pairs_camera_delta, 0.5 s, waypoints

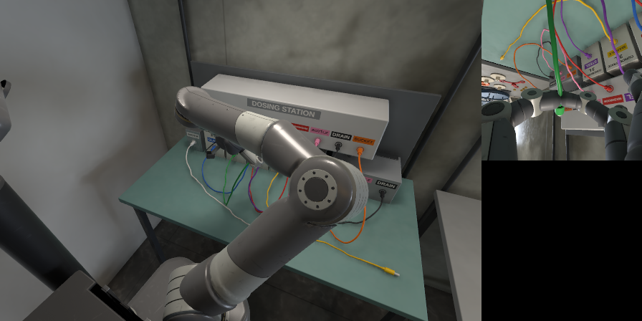R 63 -15 795, 67 44 60, -22 -66 72, 0, tips 0 -13 158, 30 94 176, 0 7 160, -30 95 177. Base. Camera 1648, -2 -76 -65

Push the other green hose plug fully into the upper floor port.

position x=-107 y=-93 z=+96 rotation rx=+0.3 ry=-19.7 rz=-17.9 grip=+1 thumb thumb_x=+0 thumb_y=+20 thumb_z=-14 index index_x=+0 index_y=+0 index_z=+0 middle middle_x=+0 middle_y=-31 middle_z=-25 ring ring_x=+0 ring_y=-1 ring_z=+0 | base forward=+0 left=+0 turn_left=+0.0
